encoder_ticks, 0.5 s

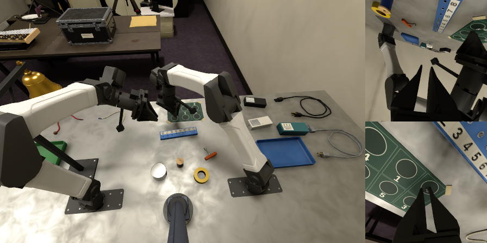R joints 39 49 56 69 90 -18, 421 -22 826, 8 7 -99, -84 55 -3, 12. L joints 21 -5 119 35 30 -48, 310 66 950, -6 -90 -43, 99 -1 -11, 16. Camera -86 -7 1437, 60 -6 -80, -9 -100 0
2494,2602,2690,2830,3069,1847,12,2284,1987,3399,2449,2392,1506,16

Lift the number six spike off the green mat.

2494,2626,2674,2832,3069,1847,12,2284,1987,3398,2449,2392,1506,16
